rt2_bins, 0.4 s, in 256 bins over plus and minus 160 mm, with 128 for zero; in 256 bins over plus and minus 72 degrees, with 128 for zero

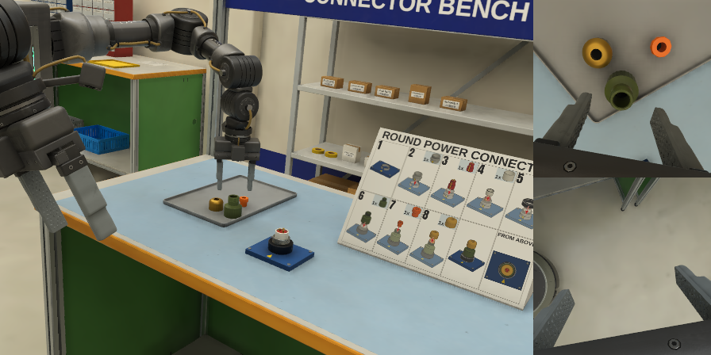R 385 -426 305, 42 2 -91, 66 -69 30, 110. L 514 347 88, 1 0 -100, 99 15 1, 65. Base. Camera 575 -962 551, 1 95 -32, 100 1 8

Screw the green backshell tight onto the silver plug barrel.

0 128 128 128 128 128 128 0 128 128 125 128 129 128 104 128 128 128
